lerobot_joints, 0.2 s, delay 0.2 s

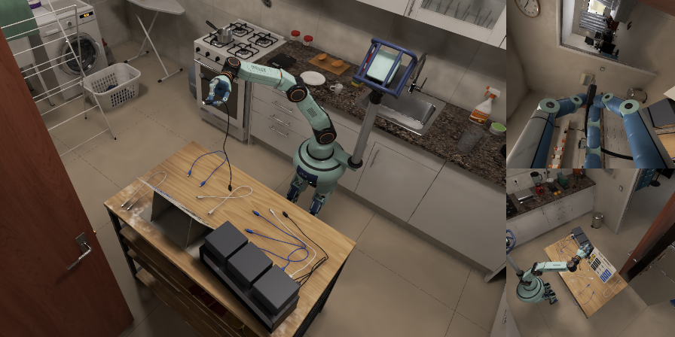R joints 42 25 44 85 66 123, 633 -237 703, 92 40 -4, -14 21 -97, 6, tips 0 -13 146, 9 6 144, -2 8 143. Torso joints 291. Base. Camera 1499 601 1574, -57 -40 -72, -62 78 6
{"j1.pos": 42.5, "j2.pos": 24.7, "j3.pos": 44.1, "j4.pos": 84.6, "j5.pos": 66.3, "j6.pos": 122.9, "grip.pos": 4, "thumb_x.pos": 0.0, "thumb_y.pos": -13.3, "thumb_z.pos": 146.2, "index_x.pos": 8.5, "index_y.pos": 6.3, "index_z.pos": 144.3, "middle_x.pos": -2.3, "middle_y.pos": 8.1, "middle_z.pos": 142.6, "t1.pos": 290.8, "forward.pos": 0.0, "left.pos": 0.0, "turn_left.pos": 0.0}

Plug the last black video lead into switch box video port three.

{"j1.pos": 45.3, "j2.pos": 30.4, "j3.pos": 31.6, "j4.pos": 83.3, "j5.pos": 69.6, "j6.pos": 129.9, "grip.pos": 0, "thumb_x.pos": 0.0, "thumb_y.pos": 3.8, "thumb_z.pos": 137.1, "index_x.pos": -7.5, "index_y.pos": -4.7, "index_z.pos": 133.3, "middle_x.pos": 8.7, "middle_y.pos": -4.9, "middle_z.pos": 133.6, "t1.pos": 290.8, "forward.pos": 0.1, "left.pos": 0.0, "turn_left.pos": 0.0}
